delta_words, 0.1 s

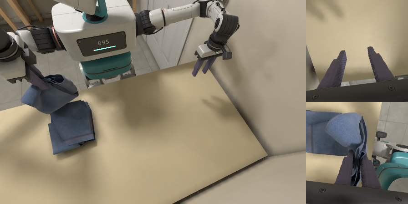R -367 489 312, -3 100 8, -34 -9 94, 16. L 285 569 475, 0 100 0, -93 0 -37, 50. Base. Camera 1521, 8 89 46, 100 -9 0

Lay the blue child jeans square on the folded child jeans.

R right 3 down 8 near 5 tipaway 2 tipleft 1 close 7 L right 0 B500500500
